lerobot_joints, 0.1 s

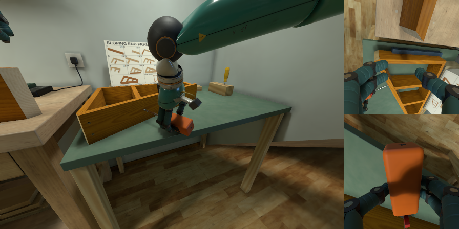R joints 99 31 -87 91 -117 77 125, 539 -10 52, 40 -7 -92, -71 60 -36, 35, tips 0 -24 143, 12 28 147, -12 29 147. L joints 129 97 -101 113 -81 76 70, 479 351 292, 35 1 -94, 81 49 31, 44, tips 0 31 145, 12 -30 147, -12 -30 147. Torso joints 456. Base. Head 0 25. Camera 197 -2 233, 91 0 -42, 0 -100 0
{"right_j1.pos": 98.5, "right_j2.pos": 31.4, "right_j3.pos": -87.3, "right_j4.pos": 91.4, "right_j5.pos": -117.4, "right_j6.pos": 76.9, "right_j7.pos": 125.2, "right_grip.pos": 28, "right_thumb_x.pos": 0.0, "right_thumb_y.pos": -23.6, "right_thumb_z.pos": 143.2, "right_index_x.pos": 11.5, "right_index_y.pos": 28.3, "right_index_z.pos": 147.3, "right_middle_x.pos": -11.5, "right_middle_y.pos": 28.7, "right_middle_z.pos": 147.3, "left_j1.pos": 129.4, "left_j2.pos": 97.5, "left_j3.pos": -100.6, "left_j4.pos": 113.1, "left_j5.pos": -81.0, "left_j6.pos": 75.6, "left_j7.pos": 70.3, "left_grip.pos": 35, "left_thumb_x.pos": 0.0, "left_thumb_y.pos": 30.8, "left_thumb_z.pos": 145.3, "left_index_x.pos": 11.5, "left_index_y.pos": -29.9, "left_index_z.pos": 146.6, "left_middle_x.pos": -11.5, "left_middle_y.pos": -30.0, "left_middle_z.pos": 146.7, "t1.pos": 455.8, "forward.pos": 0.0, "left.pos": 0.0, "turn_left.pos": 0.0, "pan.pos": 0.0, "tilt.pos": 24.9}

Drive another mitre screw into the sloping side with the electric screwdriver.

{"right_j1.pos": 98.7, "right_j2.pos": 30.4, "right_j3.pos": -86.6, "right_j4.pos": 89.6, "right_j5.pos": -117.5, "right_j6.pos": 75.7, "right_j7.pos": 124.6, "right_grip.pos": 16, "right_thumb_x.pos": 0.0, "right_thumb_y.pos": 8.3, "right_thumb_z.pos": 128.2, "right_index_x.pos": 11.5, "right_index_y.pos": -2.7, "right_index_z.pos": 135.3, "right_middle_x.pos": -11.5, "right_middle_y.pos": -2.5, "right_middle_z.pos": 135.4, "left_j1.pos": 129.1, "left_j2.pos": 97.4, "left_j3.pos": -100.8, "left_j4.pos": 112.7, "left_j5.pos": -80.9, "left_j6.pos": 75.3, "left_j7.pos": 69.8, "left_grip.pos": 34, "left_thumb_x.pos": 0.0, "left_thumb_y.pos": 30.9, "left_thumb_z.pos": 145.3, "left_index_x.pos": 11.5, "left_index_y.pos": -30.0, "left_index_z.pos": 146.5, "left_middle_x.pos": -11.5, "left_middle_y.pos": -29.6, "left_middle_z.pos": 146.6, "t1.pos": 456.1, "forward.pos": -0.1, "left.pos": -0.1, "turn_left.pos": 0.0, "pan.pos": 0.0, "tilt.pos": 24.9}
